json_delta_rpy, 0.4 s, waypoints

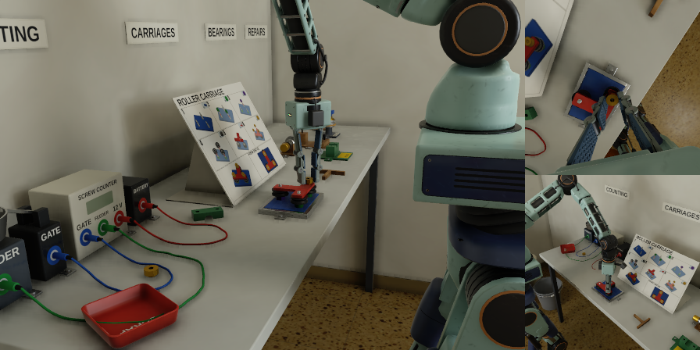R 372 -294 872, 0 -1 -100, -73 -68 1, 25. Base. Camera 68 826 1206, 34 -90 -28, -94 -35 -3

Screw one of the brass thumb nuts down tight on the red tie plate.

{"arm": {"position": {"x": -2.2, "y": -2.0, "z": 0.0}, "rotation": {"roll": -0.3, "pitch": 0.4, "yaw": 0.0}, "grip": 0.29}}
